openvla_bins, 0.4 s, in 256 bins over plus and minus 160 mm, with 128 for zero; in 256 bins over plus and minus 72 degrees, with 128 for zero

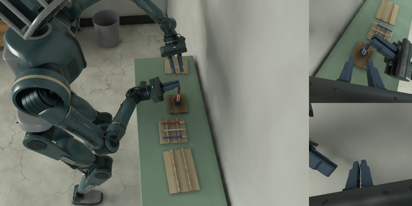R 100 -86 1338, 94 -27 -20, 10 78 -61, 5. L 106 -150 1375, 22 95 21, -94 26 -20, 28. Base. Camera 1154, 0 -62 -79

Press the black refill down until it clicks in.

128 128 128 128 128 128 57 128 128 128 128 128 128 64 128 128 128
